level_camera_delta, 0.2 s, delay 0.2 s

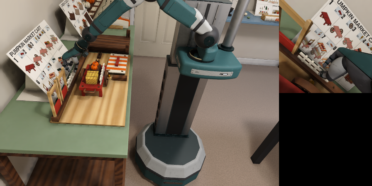R -327 613 915, 0 100 2, -100 0 1, 7, tips 15 31 124, 16 62 125, 7 44 74. Base. Camera 1501, 5 63 77, 100 -8 0

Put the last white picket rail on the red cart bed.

R500518499500500500499t501500500i500500500m500500500 B500500500
